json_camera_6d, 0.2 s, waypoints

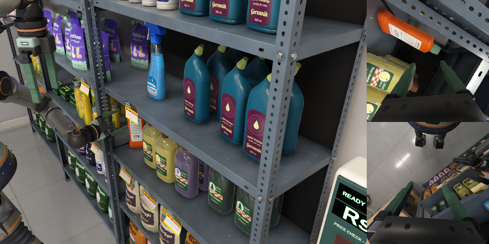R -339 -78 809, 1 88 48, 13 -48 87, 80. L -267 -12 1401, 60 -35 72, -43 -90 -9, 66. Camera 863, -1 -88 -48
{"right": {"position": [-0.339, -0.078, 0.809], "rotation": [-0.991, -0.058, 0.119, 0.132, -0.476, 0.870], "gripper": 0.080}, "left": {"position": [-0.267, -0.012, 1.401], "rotation": [-0.677, 0.255, 0.690, -0.428, -0.900, -0.088], "gripper": 0.066}}

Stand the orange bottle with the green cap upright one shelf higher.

{"right": {"position": [-0.339, -0.078, 0.809], "rotation": [-0.991, -0.058, 0.119, 0.132, -0.476, 0.870], "gripper": 0.080}, "left": {"position": [-0.261, -0.025, 1.412], "rotation": [-0.500, 0.582, 0.641, -0.705, -0.704, 0.089], "gripper": 0.066}}
